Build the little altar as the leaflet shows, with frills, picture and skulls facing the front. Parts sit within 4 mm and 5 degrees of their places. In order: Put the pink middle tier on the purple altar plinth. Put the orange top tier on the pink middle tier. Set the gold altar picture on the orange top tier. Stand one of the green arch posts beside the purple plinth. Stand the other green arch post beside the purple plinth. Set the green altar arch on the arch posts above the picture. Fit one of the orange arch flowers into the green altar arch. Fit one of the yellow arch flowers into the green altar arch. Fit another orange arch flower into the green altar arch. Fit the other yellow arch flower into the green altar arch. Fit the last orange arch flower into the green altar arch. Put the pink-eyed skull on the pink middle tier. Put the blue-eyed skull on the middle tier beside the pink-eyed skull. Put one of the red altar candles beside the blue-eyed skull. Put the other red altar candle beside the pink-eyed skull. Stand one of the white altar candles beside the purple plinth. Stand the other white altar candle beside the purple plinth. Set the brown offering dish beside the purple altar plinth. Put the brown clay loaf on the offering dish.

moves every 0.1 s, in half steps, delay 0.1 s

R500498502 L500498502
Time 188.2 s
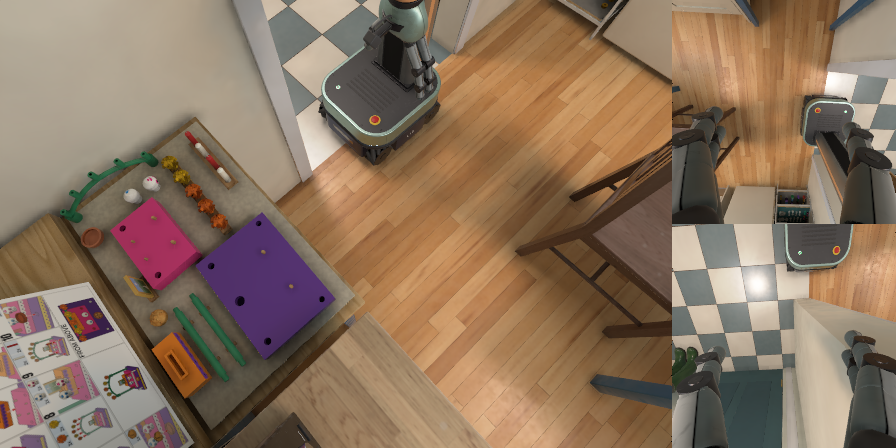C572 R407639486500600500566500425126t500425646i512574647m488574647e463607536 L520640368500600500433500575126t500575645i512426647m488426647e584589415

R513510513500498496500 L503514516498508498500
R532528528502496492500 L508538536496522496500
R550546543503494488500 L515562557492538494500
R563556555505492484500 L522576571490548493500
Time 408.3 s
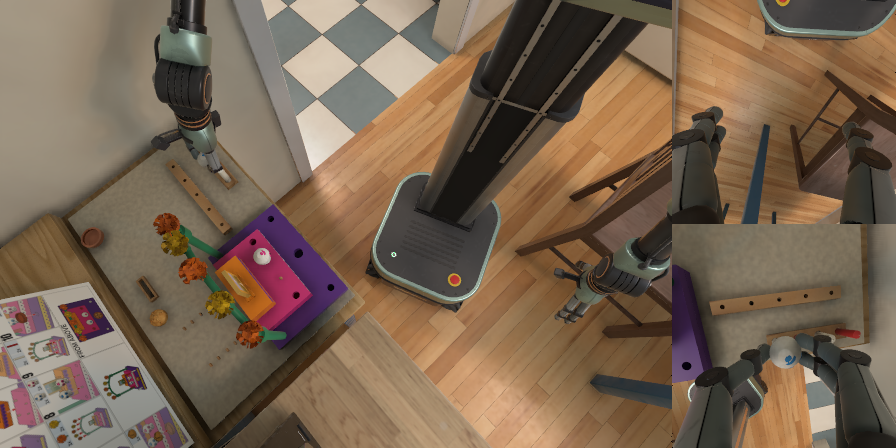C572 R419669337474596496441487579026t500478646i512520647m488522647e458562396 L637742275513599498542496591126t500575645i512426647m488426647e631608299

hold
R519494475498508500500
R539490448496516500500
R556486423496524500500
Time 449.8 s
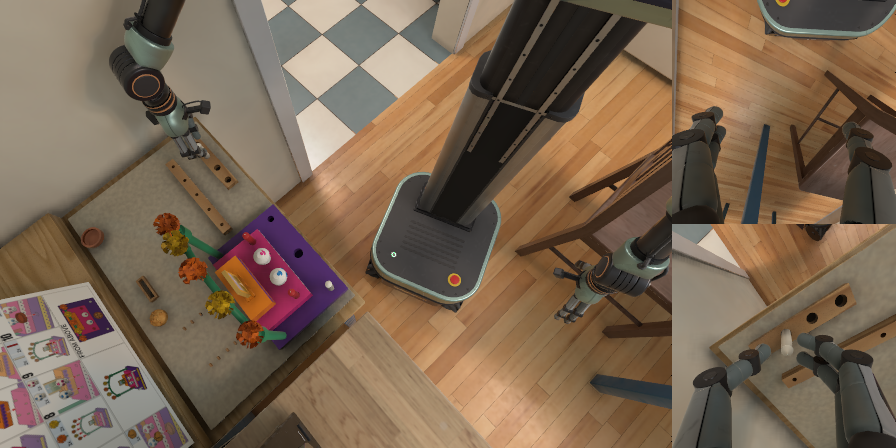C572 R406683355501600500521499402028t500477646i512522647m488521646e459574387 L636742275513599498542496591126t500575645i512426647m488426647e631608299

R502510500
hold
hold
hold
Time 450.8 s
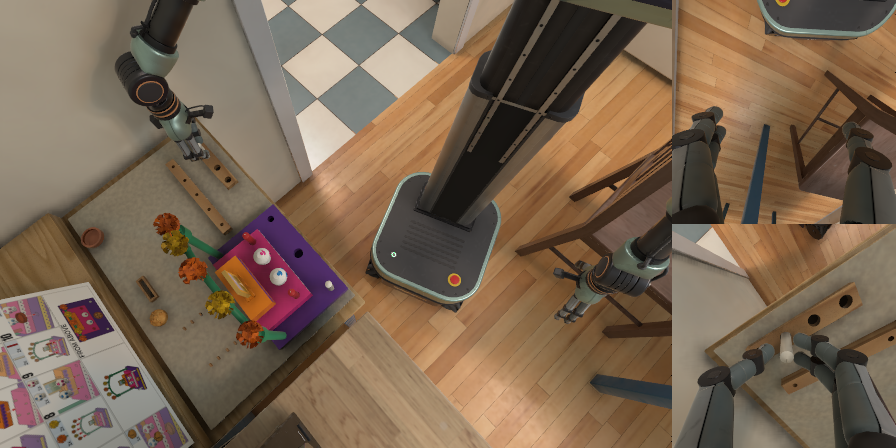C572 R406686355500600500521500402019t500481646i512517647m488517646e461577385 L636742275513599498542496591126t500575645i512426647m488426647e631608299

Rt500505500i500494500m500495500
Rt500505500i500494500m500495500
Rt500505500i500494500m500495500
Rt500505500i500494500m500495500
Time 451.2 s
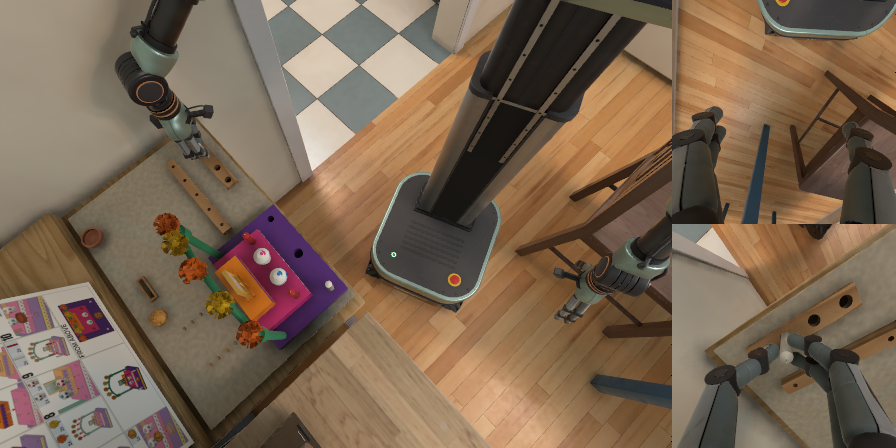C572 R406686355500600500521500402007t500487646i512511647m488512647e461577385 L636742275513599498542496591126t500575645i512426647m488426647e631608299

Rt500502499i500498499m500499500
Rt500505497i500496497m500497498
Rt500507496i500495496m500495497
R502496500
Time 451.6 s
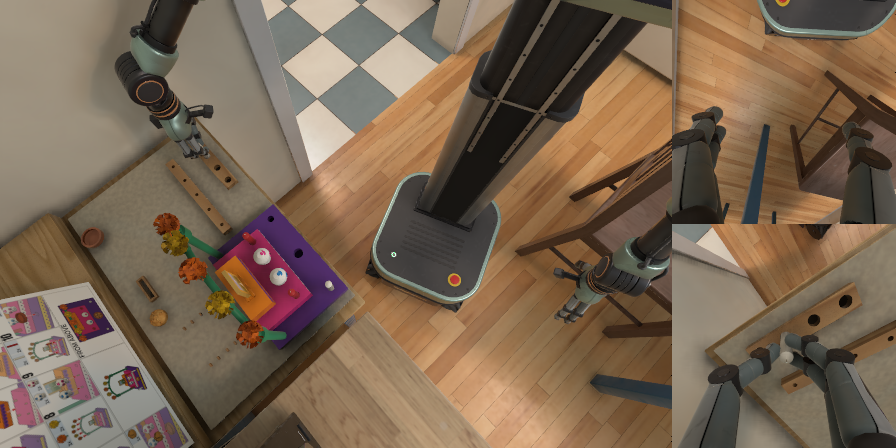C572 R406686355500600500521500402004t500488646i512509647m488511647e461577385 L636742275513599498542496591126t500575645i512426647m488426647e631608299

R502484500i500495498
R502470500m500495498
R512458491
R525454479
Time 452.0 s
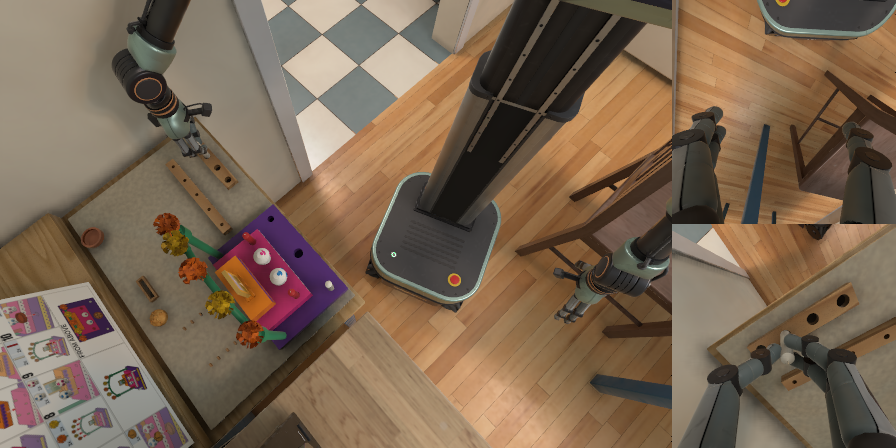C572 R406683355500600500521500402003t500489645i512508646m488510646e459575387 L636742275513599498542496591126t500575645i512426647m488426647e631608299

R550464457
R571478436
R582486424
R582488424
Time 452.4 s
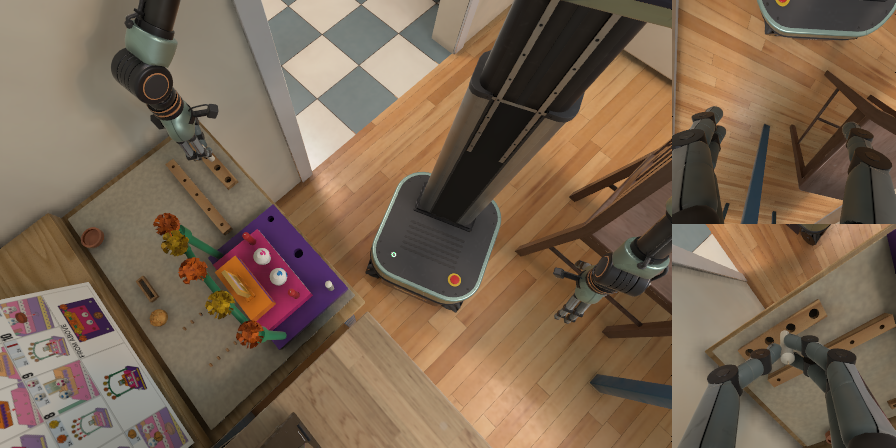C572 R415676347500600500521500402003t500489645i512508646m488510646e458568392 L636742275513599498542496591126t500575645i512426647m488426647e631608299

R582488422
R582488424
R582488424500502500500
R580488426
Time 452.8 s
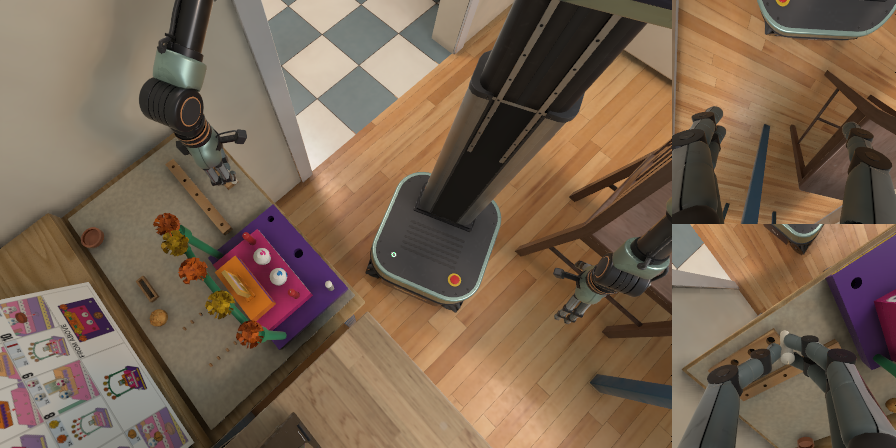C572 R431674331500600500521500402003t500489645i512508646m488510646e463575391 L636742275513599498542496591126t500575645i512426647m488426647e631608299

R582488422
R576492428
R557510449
R534524470
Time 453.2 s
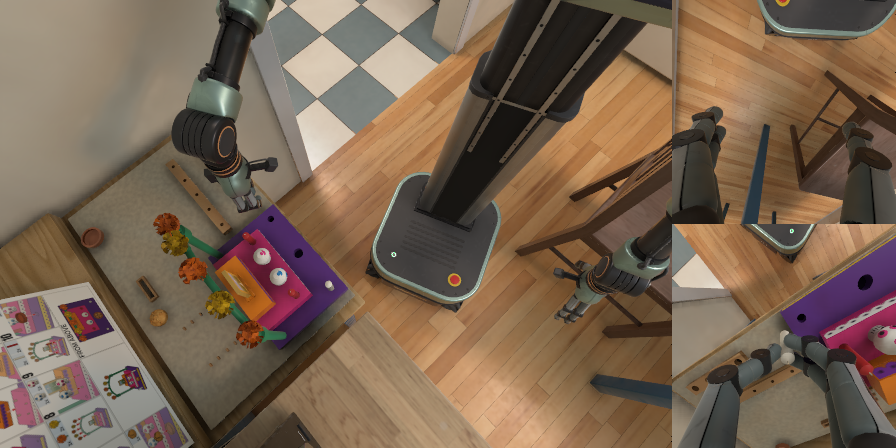C572 R447672315500600500520500402003t500489645i512508646m488510646e474589385 L636742275513599498542496591126t500575645i512426647m488426647e631608299

R515522489
hold
hold
hold
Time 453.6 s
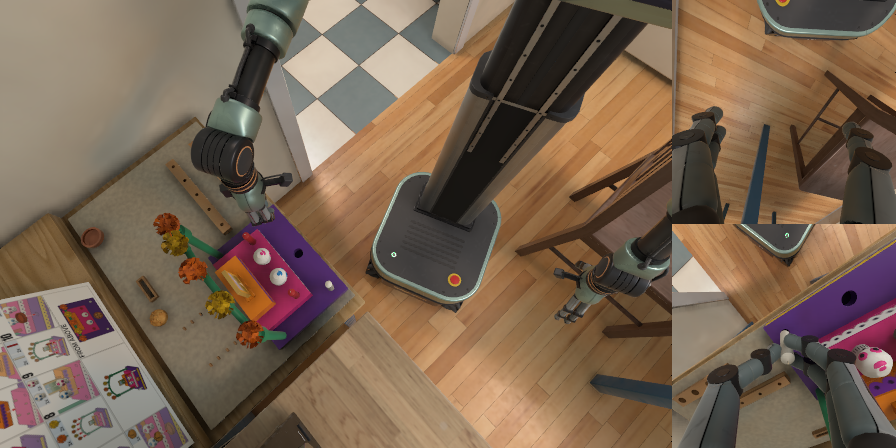C572 R451676311500600500520500402003t500489645i512508646m488510646e481594381 L637742275513599498542496591126t500575645i512426647m488426647e631608299

hold
hold
R500500500t500506498i500496499m500494498
R498500502
hold
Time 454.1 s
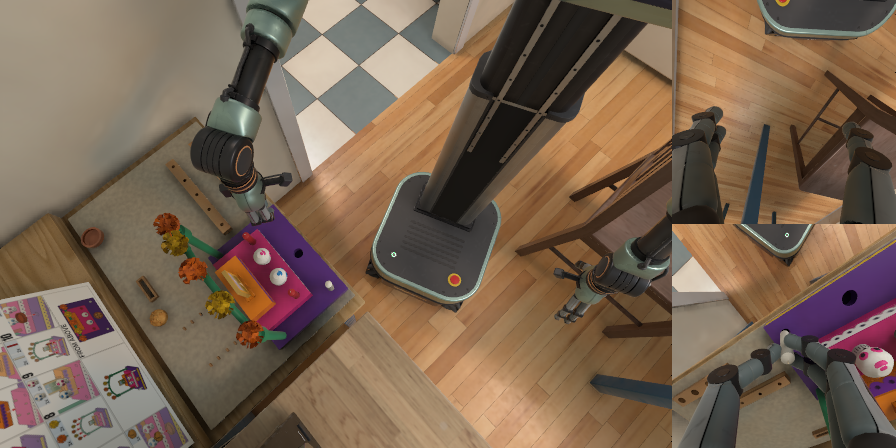C572 R451676311500600500521500402003t500489645i512508646m488510646e480594381 L636742275513599498542496591126t500575645i512426647m488426647e631608299

hold
hold
R502502500
R502506498
R502508498
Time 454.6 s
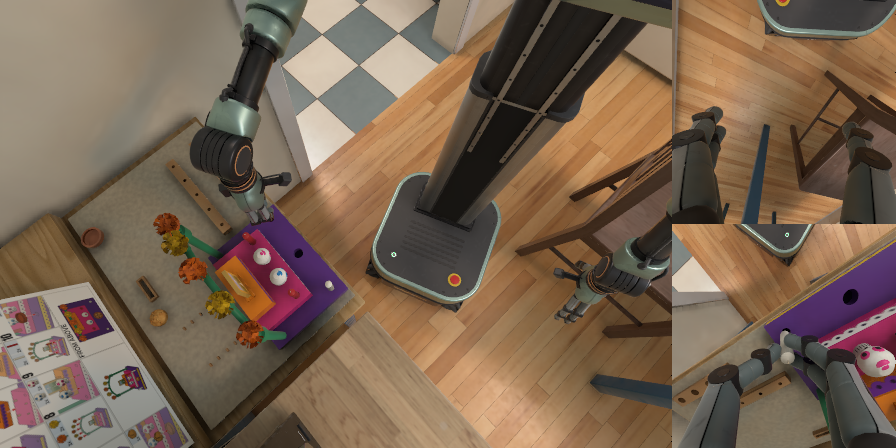C572 R451676311500600500521500402003t500489645i512508647m488510646e480594381 L636742275513599498542496591126t500575645i512426647m488426647e631608299

R502508500
R502508502
R502508500
R502510500
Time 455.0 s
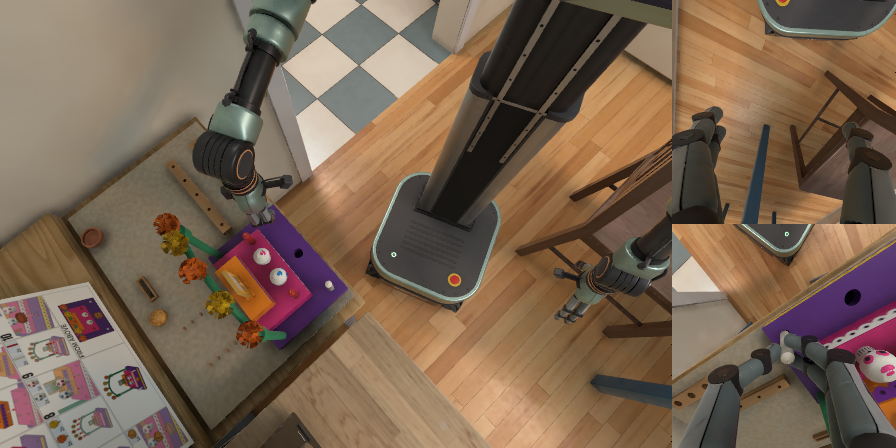C572 R451678311500600500521500402003t500489645i512508647m488510646e482595380 L636742275513599498542496591126t500575645i512426647m488426647e631608299

R502512502
R500514502
R500512502
R500506500
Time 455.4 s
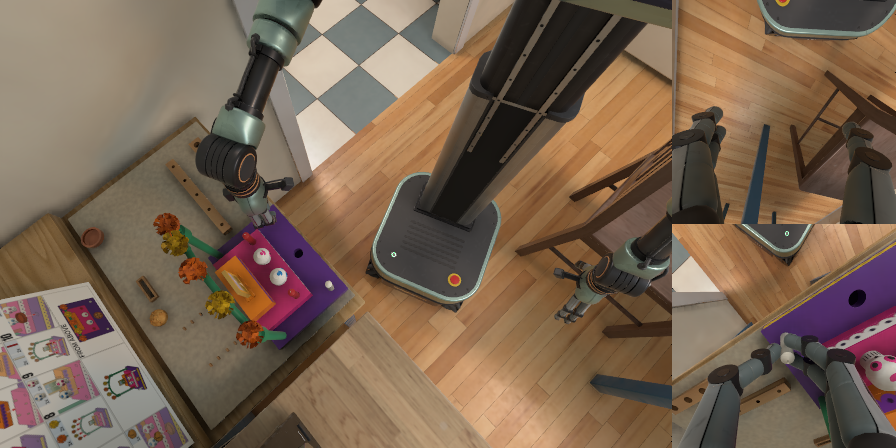C572 R451681311500600500521500402003t500489645i512508647m488510646e483596379 L636742275513599498542496591126t500575645i512426647m488426647e631608299

hold
R502498500
hold
Rt500505498i500497499m500495498
Rt500502500i500499500m500498500
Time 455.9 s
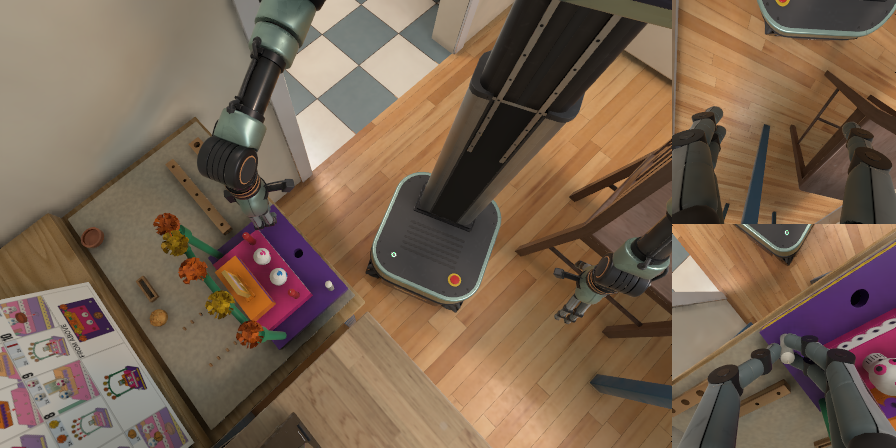C572 R451682311500600500521500402003t500489645i512508647m488510646e483597378 L636742275513599498542496591126t500575645i512426647m488426647e631608299

Rt500499500i500501500m500501500
Rt500498500i500502500m500502500
Rt500497500i500504500m500503500
Rt500496500i500505500m500504500
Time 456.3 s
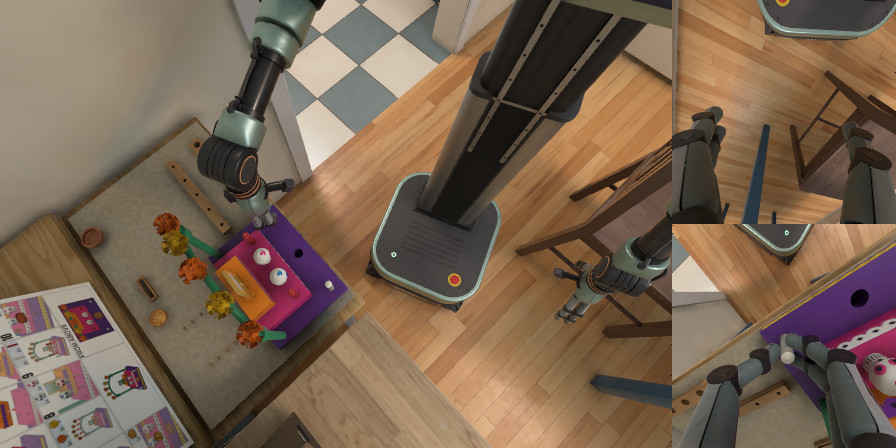C572 R451682311500600500521500402006t500488646i512510647m488512647e483597378 L636742275513599498542496591126t500575645i512426647m488426647e631608299

Rt500488500i500515500m500513500
Rt500483500i500519500m500517500
Ri500515500m500514500
hold
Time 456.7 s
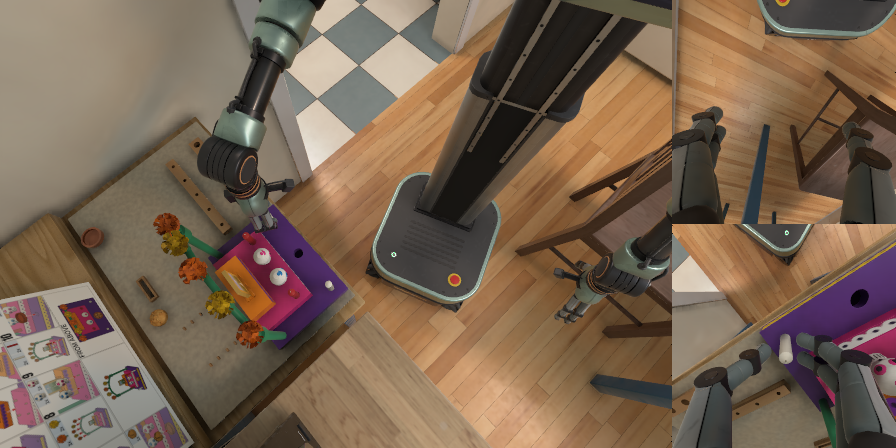C572 R451682311500600500521500402034t500474646i512525647m488525647e483597378 L636742275513599498542496591126t500575645i512426647m488426647e631608299

hold
hold
hold
R500486502
R500470502
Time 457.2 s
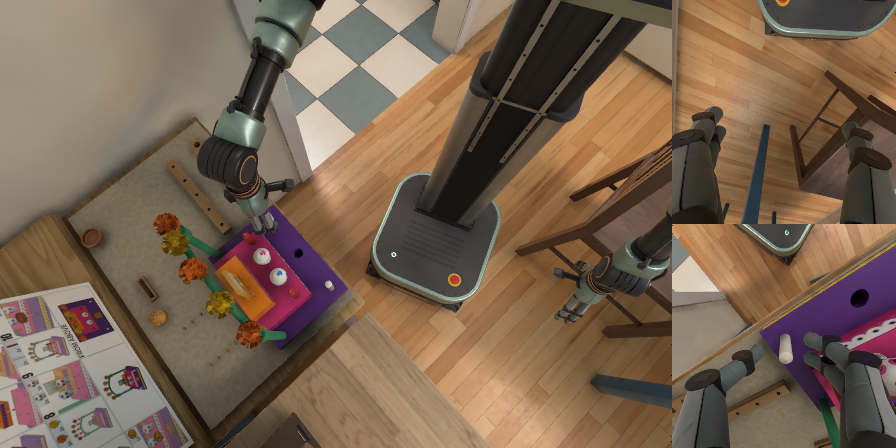C572 R451682311500600500521500402044t500469646i512530647m488530647e483597378 L636742275513599498542496591126t500575645i512426647m488426647e631608299

R496452508
R489444519
R470446544500498500500
R454458569500496500500
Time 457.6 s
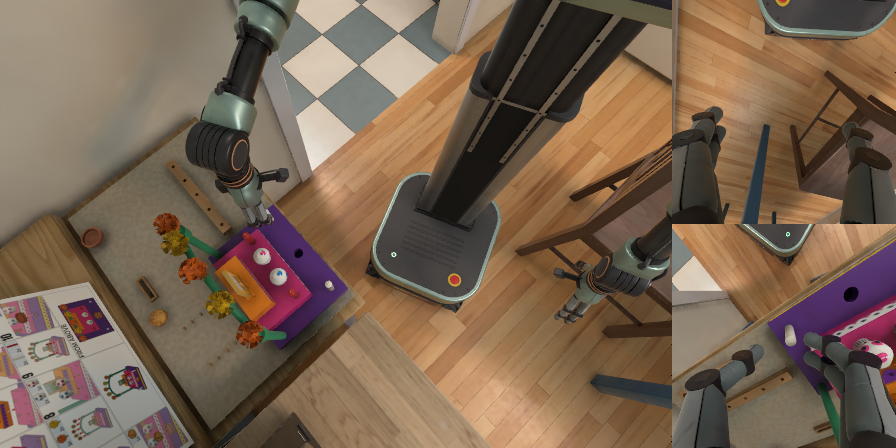C572 R449673313500600500521500402044t500469646i512530647m488530647e478592383 L637742275513599498542496591126t500575645i512426647m488426647e631608299

R442482583500496500500
R440506585500496500500
R439520587500496500500
R440522585500496500500
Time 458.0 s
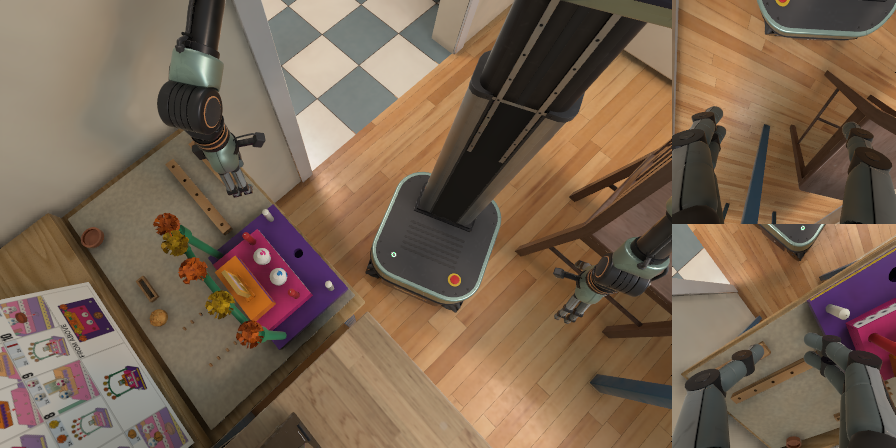C572 R438670330500600500524500403044t500469646i512530647m488530647e464574393 L636742275513599498542496591126t500575645i512426647m488426647e631608299

R439524587500496500500
R438524585500494500500
R440524583
R440526585500496500500
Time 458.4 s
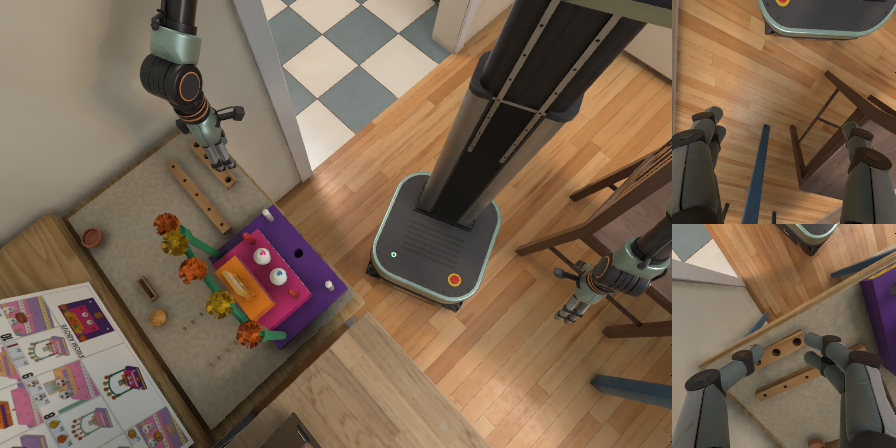C572 R425676347500600500527500404044t500469646i512530647m488530647e458564396 L636742275513599498542496591126t500575645i512426647m488426647e631608299

R441526587500496500500
R444524581500496502500
R450518571502496502500
R463514554
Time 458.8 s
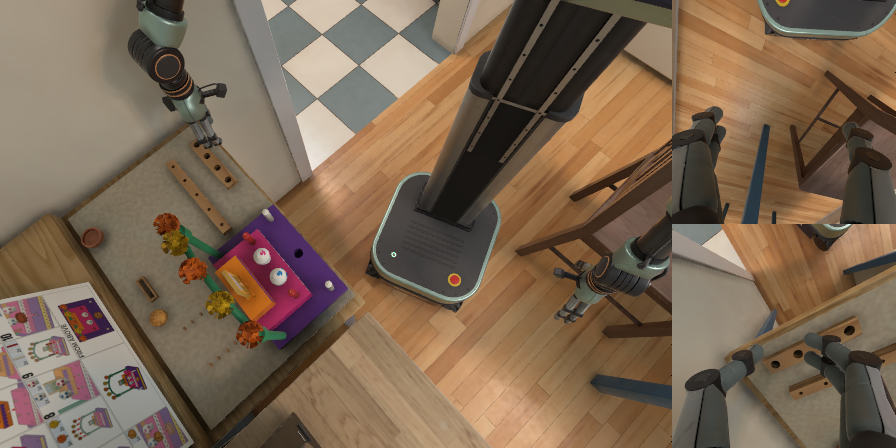C572 R413681365500600500529500404044t500469646i512530647m488530647e459565396 L636742275513599498542496591126t500575645i512426647m488426647e631608299

R480508529500498500500
R495502512
hold
hold
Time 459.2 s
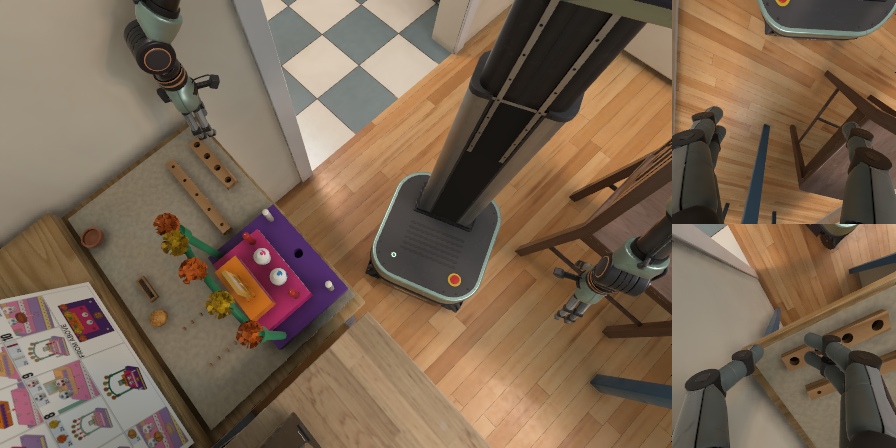C572 R409683370500600500530500405044t500469646i512530647m488530647e459568394 L636742275513599498542496591126t500575645i512426647m488426647e631608299

hold
hold
B500497503
B502489510
B504477521
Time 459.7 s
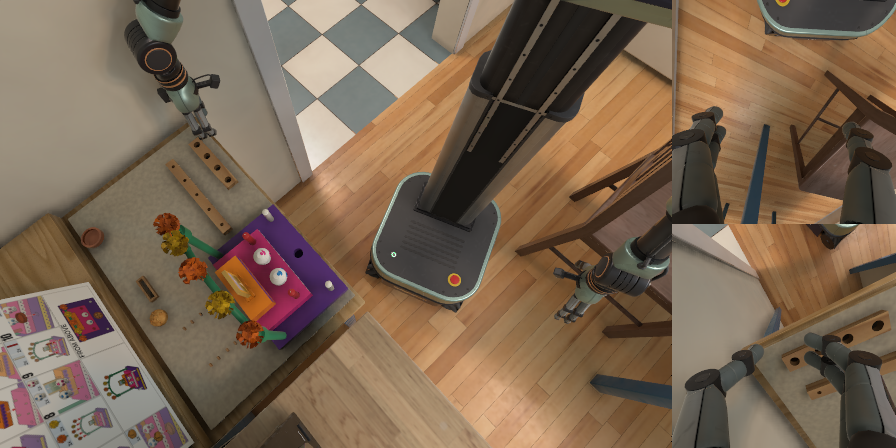C572 R409683370500600500531500405044t500469646i512530647m488530647e459567394 L636742275513599498542496591126t500575645i512426647m488426647e631608300

B507464532
B508453541
B511444550
B513437557
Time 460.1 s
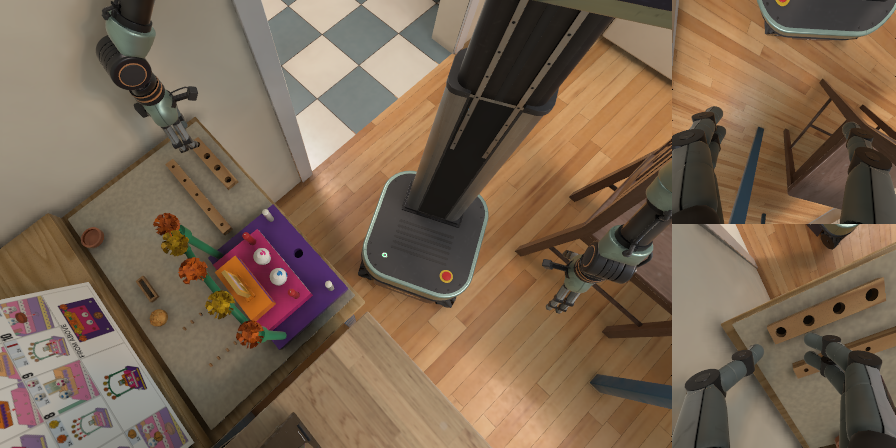C572 R395682360500600500538500408044t500469646i512530647m488530647e443567387 L630742283512599499534497594126t500575645i512426647m488426647e621608307

B513435559
B513433560
B514434560
B513439555
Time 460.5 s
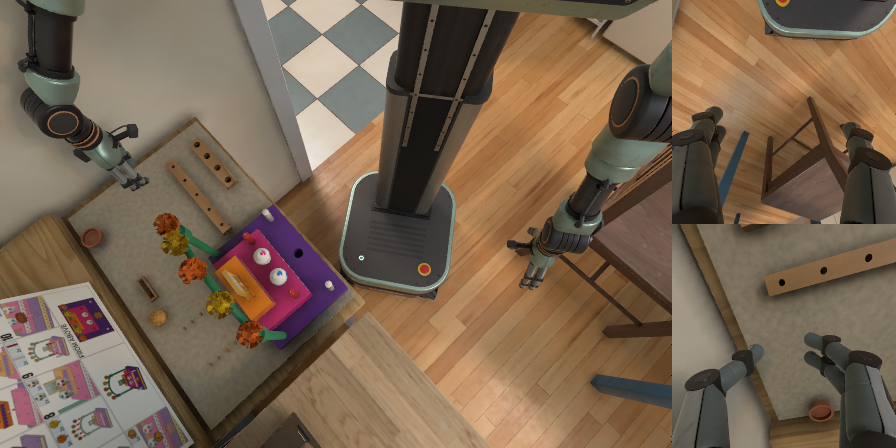C572 R367683334500600500553500415044t500469646i512530647m488530647e410567370 L611742299513599501518496598126t500575645i512426647m488426647e600608321

B511445550
B509454542
B507464533
B504475523
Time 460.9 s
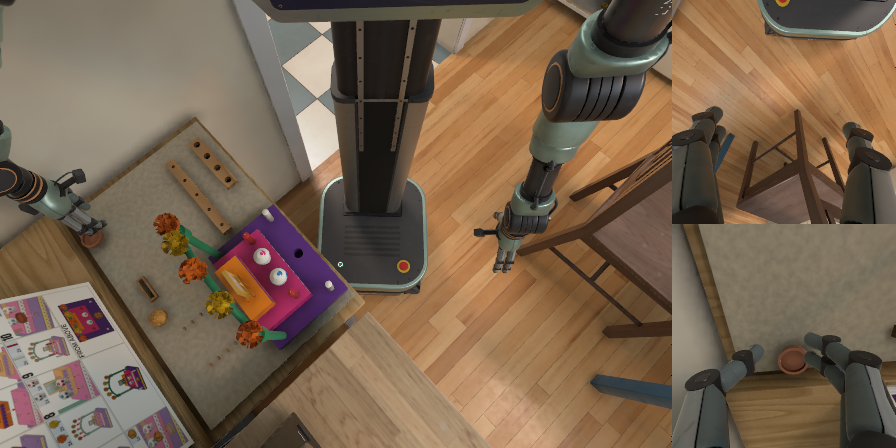C572 R347684309501600500565500424044t500469646i512530647m488530647e385567350 L593741308513599503504496600126t500575645i512426647m488426647e580608329

B502488511
hold
hold
hold
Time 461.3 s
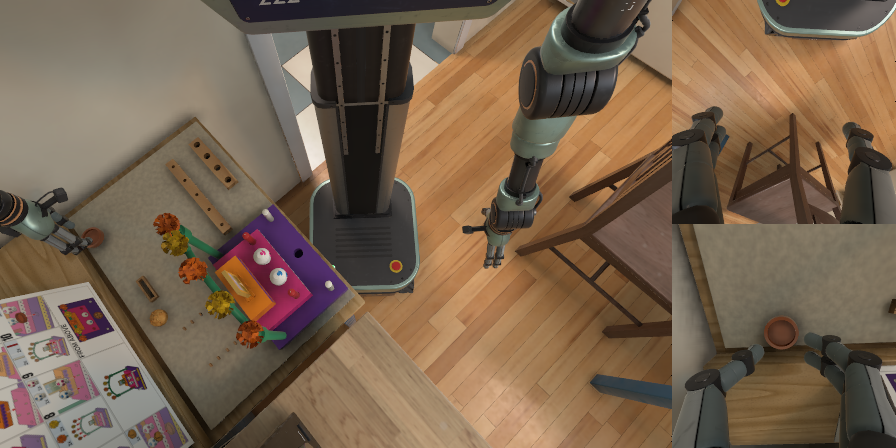C572 R342683301500600500568500427044t500469646i512530647m488530647e378567344 L589741311513599504499496600126t500575645i512426647m488426647e574608330

hold
hold
hold
hold
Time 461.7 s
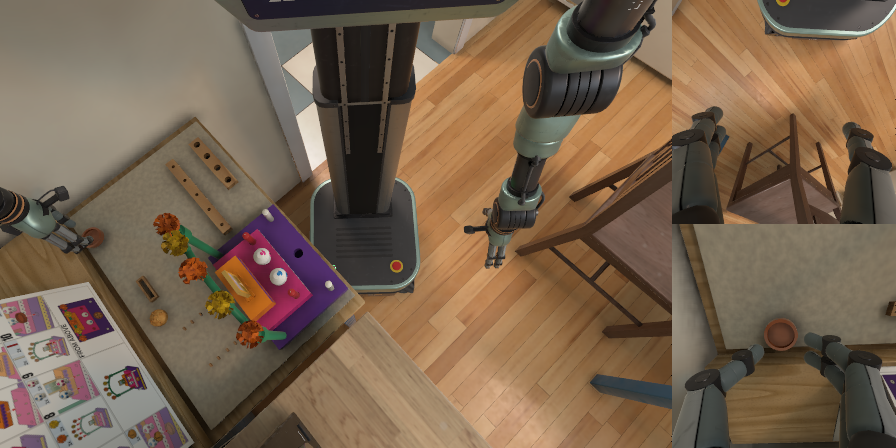C572 R343683301500600500568500427044t500469646i512530647m488530647e378567344 L589742311512599504499496600126t500575645i512426647m488426647e574608331

hold
hold
Rt500494500i500506500m500506500
Rt500490500i500510500m500510500
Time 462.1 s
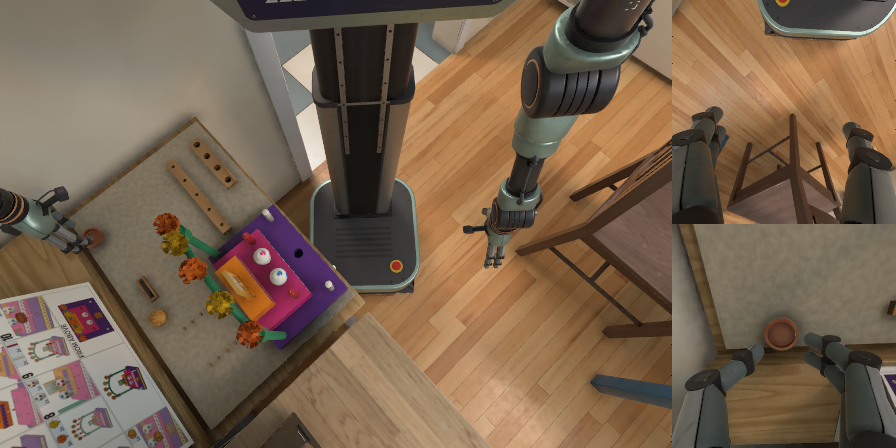C572 R343683301500600500568500427044t500469646i512530647m488530647e378567344 L589742311512599504499496600126t500575645i512426647m488426647e574608331

hold
hold
hold
hold
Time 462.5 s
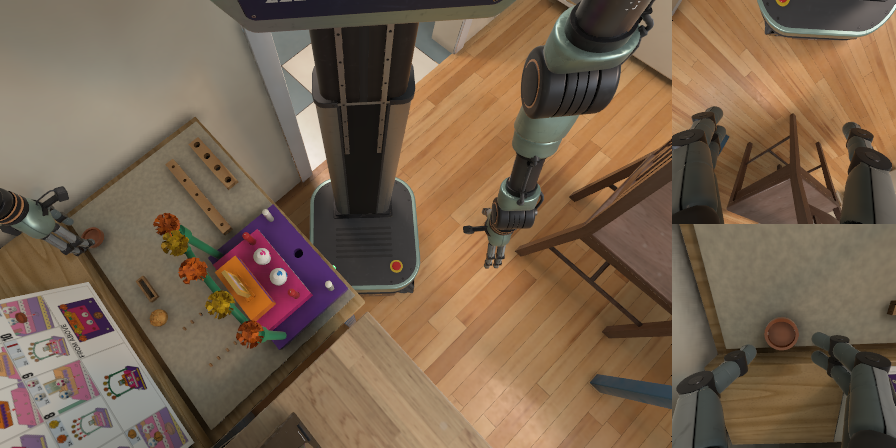C572 R342683301500600500568500427062t500460646i512539647m488539647e378567344 L589742311512599504499496600126t500575645i512426647m488426647e574608331

R502502502
R500516506
R499532510500502500500
R498540506
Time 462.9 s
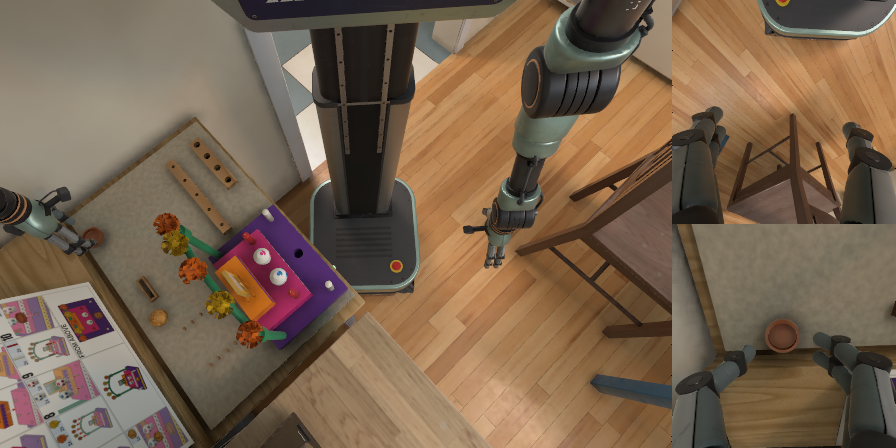C572 R342685302500600500568500427063t500459646i512539647m488540647e379569344 L589742311512599504499496600126t500575645i512426647m488426647e574608331

R502540502
R502532500
R502520502
hold
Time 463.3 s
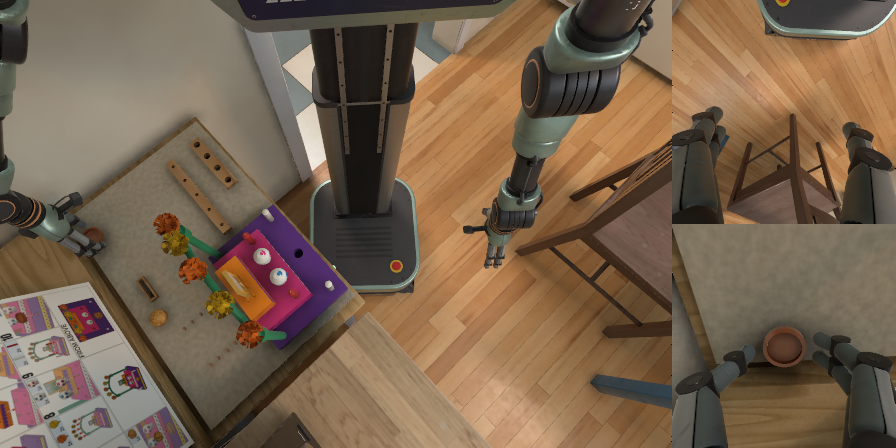C572 R342693302501600500567500426063t500459646i512539647m488540647e384578340 L589742311512599504499496600126t500575645i512426647m488426647e574608331

R502500500
R502498500
hold
Rt500505500i500495500m500495500
hold
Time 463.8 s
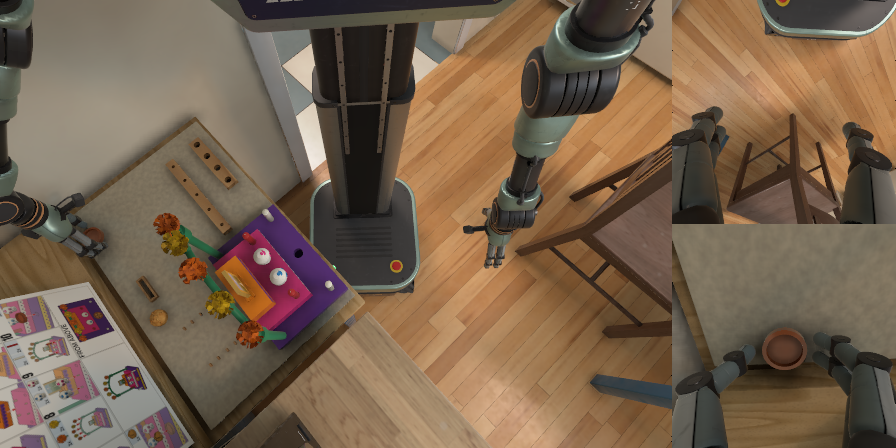C572 R342694302500600500567500426063t500459646i512539647m488540647e385579339 L589742311512599504499496600126t500575645i512426647m488426647e574608331

Rt500505500i500495500m500495500
Rt500505500i500495500m500495500
Rt500505500i500495500m500495500
Rt500505500i500494500m500495500
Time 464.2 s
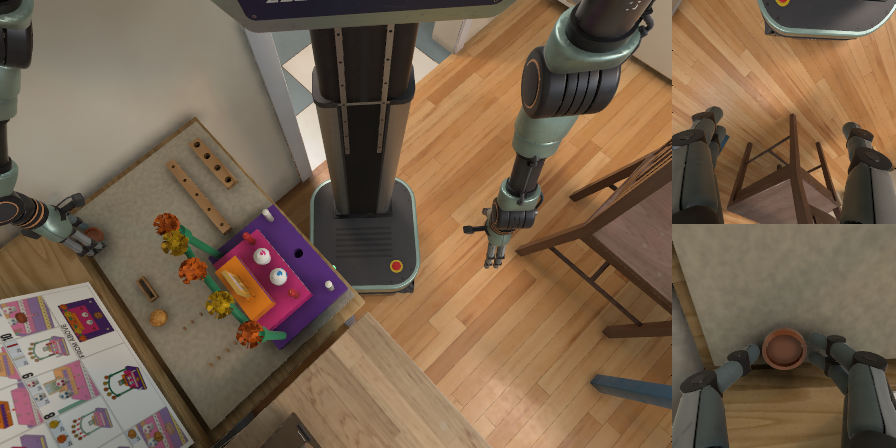C572 R342694302500600500567500426052t500465646i512534647m488535647e385579339 L589742311512599504499496600126t500575645i512426647m488426647e574608331

Rt500506500i500494500m500495500
Rt500502500i500494500m500494500
Rt500502499i500498499m500498499
Rt500506498i500496499m500496499
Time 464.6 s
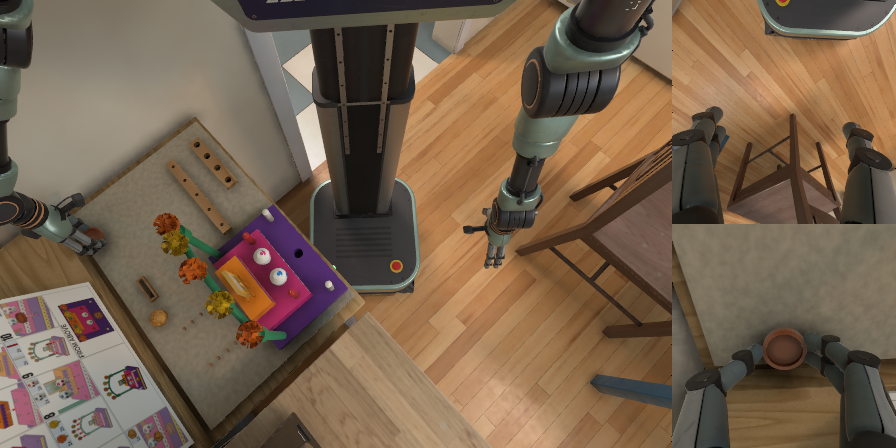C572 R342694302500600500567500426044t500468646i512529647m488530647e385579339 L589742311512599504499496600126t500575645i512426647m488426647e574608331

Rt500509498i500496499m500496499
hold
R500494500i500495499m500495499
R500484500
